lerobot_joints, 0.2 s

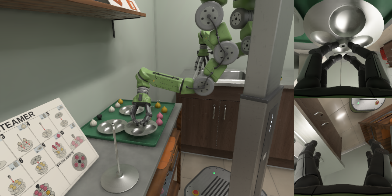R joints 24 -33 93 58 106 164 -8, 410 -342 212, 0 0 -100, 0 100 0, 126, tips 18 -74 147, 18 74 147, -18 74 147, -18 -74 147. L joints 28 -27 44 86 94 131 129, 271 469 78, -34 49 -80, -82 -57 0, 19, tips 18 18 146, 18 -18 146, -18 -9 143, -18 9 143. Torso joints 760. Base. Camera -345 974 490, 70 -63 -33, -69 -73 -5
{"right_j1.pos": 23.8, "right_j2.pos": -32.8, "right_j3.pos": 92.9, "right_j4.pos": 57.9, "right_j5.pos": 106.0, "right_j6.pos": 163.7, "right_j7.pos": -7.8, "right_grip.pos": 100, "right_thumb_x.pos": 18.4, "right_thumb_y.pos": -73.8, "right_thumb_z.pos": 146.7, "right_index_x.pos": 18.4, "right_index_y.pos": 73.7, "right_index_z.pos": 146.7, "right_middle_x.pos": -18.4, "right_middle_y.pos": 73.7, "right_middle_z.pos": 146.7, "right_ring_x.pos": -18.4, "right_ring_y.pos": -73.7, "right_ring_z.pos": 146.7, "left_j1.pos": 28.2, "left_j2.pos": -27.3, "left_j3.pos": 44.3, "left_j4.pos": 85.9, "left_j5.pos": 94.3, "left_j6.pos": 131.3, "left_j7.pos": 129.5, "left_grip.pos": 15, "left_thumb_x.pos": 18.5, "left_thumb_y.pos": 17.7, "left_thumb_z.pos": 146.5, "left_index_x.pos": 18.4, "left_index_y.pos": -17.5, "left_index_z.pos": 145.9, "left_middle_x.pos": -18.4, "left_middle_y.pos": -9.1, "left_middle_z.pos": 143.5, "left_ring_x.pos": -18.4, "left_ring_y.pos": 9.1, "left_ring_z.pos": 143.4, "t1.pos": 760.0, "forward.pos": 0.0, "left.pos": 0.0, "turn_left.pos": 0.0}

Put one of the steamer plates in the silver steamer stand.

{"right_j1.pos": 23.7, "right_j2.pos": -32.8, "right_j3.pos": 92.9, "right_j4.pos": 57.9, "right_j5.pos": 106.0, "right_j6.pos": 163.7, "right_j7.pos": -7.7, "right_grip.pos": 100, "right_thumb_x.pos": 18.4, "right_thumb_y.pos": -73.8, "right_thumb_z.pos": 146.7, "right_index_x.pos": 18.4, "right_index_y.pos": 73.6, "right_index_z.pos": 146.7, "right_middle_x.pos": -18.4, "right_middle_y.pos": 73.6, "right_middle_z.pos": 146.7, "right_ring_x.pos": -18.4, "right_ring_y.pos": -73.6, "right_ring_z.pos": 146.7, "left_j1.pos": 32.3, "left_j2.pos": -28.3, "left_j3.pos": 51.4, "left_j4.pos": 85.8, "left_j5.pos": 88.9, "left_j6.pos": 137.7, "left_j7.pos": 119.8, "left_grip.pos": 3, "left_thumb_x.pos": 18.5, "left_thumb_y.pos": 6.3, "left_thumb_z.pos": 142.4, "left_index_x.pos": 18.4, "left_index_y.pos": -3.5, "left_index_z.pos": 140.9, "left_middle_x.pos": -18.4, "left_middle_y.pos": -3.6, "left_middle_z.pos": 141.5, "left_ring_x.pos": -18.4, "left_ring_y.pos": 3.2, "left_ring_z.pos": 141.4, "t1.pos": 760.1, "forward.pos": -0.1, "left.pos": 0.0, "turn_left.pos": 0.0}
